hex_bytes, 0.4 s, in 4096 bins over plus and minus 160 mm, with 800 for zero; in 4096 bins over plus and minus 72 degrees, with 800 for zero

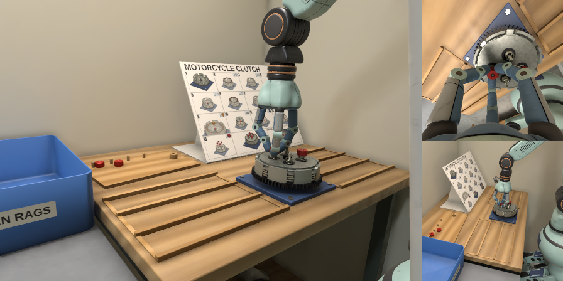R 148 172 649, 0 100 0, 79 0 -62, 14, tips 0 -13 145, 13 5 146, -16 8 147. Base. Camera 258, 1 24 97, 100 -4 0

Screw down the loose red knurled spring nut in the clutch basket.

7ED80A7DC800800800E657F370F8759867DC8B67209538CC800800800
